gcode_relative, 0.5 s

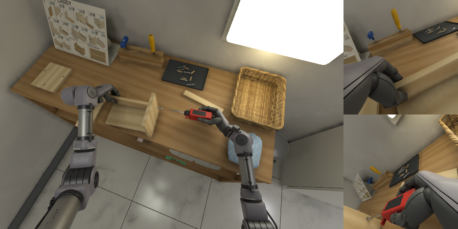R 519 -142 858, 19 97 -14, 96 -21 -18, 35, tips 15 20 124, 23 71 125, 5 71 125, -13 70 121, -32 64 109. L 615 291 837, -6 -27 -96, -98 22 0, 8, tips 14 -36 124, 22 -59 125, 5 -60 125, -12 -60 121, -30 -55 109. Base. Head 0 66. Camera 220 0 1528, 41 0 -91, 0 -100 0

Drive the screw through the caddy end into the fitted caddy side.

T1 G91 G1 X-0.7 Y7.7 Z-2.5 A1.0 B-0.4 C-0.5 S20.4
T2 G91 G1 X0.0 Y0.0 Z0.0 A0.0 B0.0 C0.0 S0.0
